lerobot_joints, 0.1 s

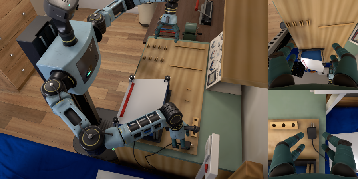R joints 81 38 -81 79 -109 78 -49, 619 -213 883, 29 0 -96, -2 -100 0, 48, tips 19 -32 131, 19 32 131, -19 32 131, -19 -32 131. L joints 85 74 -68 97 -69 101 21, 444 326 1013, -4 -36 -93, 99 -13 0, 99, tips 19 58 131, 19 -58 131, -19 -58 131, -19 58 131. Torso joints 637. Base. Camera 588 -627 1793, -23 56 -79, 96 27 -9
{"right_j1.pos": 80.8, "right_j2.pos": 38.5, "right_j3.pos": -81.4, "right_j4.pos": 78.7, "right_j5.pos": -108.7, "right_j6.pos": 78.4, "right_j7.pos": -48.5, "right_grip.pos": 43, "right_thumb_x.pos": 18.6, "right_thumb_y.pos": -31.8, "right_thumb_z.pos": 131.0, "right_index_x.pos": 18.6, "right_index_y.pos": 32.1, "right_index_z.pos": 131.3, "right_middle_x.pos": -18.6, "right_middle_y.pos": 31.8, "right_middle_z.pos": 131.4, "right_ring_x.pos": -18.6, "right_ring_y.pos": -31.7, "right_ring_z.pos": 131.4, "left_j1.pos": 85.3, "left_j2.pos": 73.7, "left_j3.pos": -67.7, "left_j4.pos": 96.8, "left_j5.pos": -68.5, "left_j6.pos": 100.8, "left_j7.pos": 20.5, "left_grip.pos": 89, "left_thumb_x.pos": 18.6, "left_thumb_y.pos": 57.9, "left_thumb_z.pos": 131.2, "left_index_x.pos": 18.6, "left_index_y.pos": -57.6, "left_index_z.pos": 130.9, "left_middle_x.pos": -18.6, "left_middle_y.pos": -58.2, "left_middle_z.pos": 131.2, "left_ring_x.pos": -18.6, "left_ring_y.pos": 58.3, "left_ring_z.pos": 130.9, "t1.pos": 636.8, "forward.pos": 0.0, "left.pos": 0.0, "turn_left.pos": 0.0}

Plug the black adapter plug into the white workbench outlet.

{"right_j1.pos": 79.6, "right_j2.pos": 38.3, "right_j3.pos": -81.9, "right_j4.pos": 78.6, "right_j5.pos": -109.6, "right_j6.pos": 76.8, "right_j7.pos": -48.2, "right_grip.pos": 43, "right_thumb_x.pos": 18.6, "right_thumb_y.pos": -32.0, "right_thumb_z.pos": 130.4, "right_index_x.pos": 18.6, "right_index_y.pos": 31.8, "right_index_z.pos": 131.4, "right_middle_x.pos": -18.6, "right_middle_y.pos": 32.1, "right_middle_z.pos": 131.4, "right_ring_x.pos": -18.6, "right_ring_y.pos": -31.8, "right_ring_z.pos": 131.4, "left_j1.pos": 85.3, "left_j2.pos": 73.7, "left_j3.pos": -67.7, "left_j4.pos": 96.7, "left_j5.pos": -68.5, "left_j6.pos": 100.8, "left_j7.pos": 20.5, "left_grip.pos": 89, "left_thumb_x.pos": 18.6, "left_thumb_y.pos": 58.2, "left_thumb_z.pos": 131.1, "left_index_x.pos": 18.6, "left_index_y.pos": -57.9, "left_index_z.pos": 130.9, "left_middle_x.pos": -18.6, "left_middle_y.pos": -58.6, "left_middle_z.pos": 131.2, "left_ring_x.pos": -18.6, "left_ring_y.pos": 58.6, "left_ring_z.pos": 131.3, "t1.pos": 636.8, "forward.pos": 0.0, "left.pos": 0.1, "turn_left.pos": 0.0}
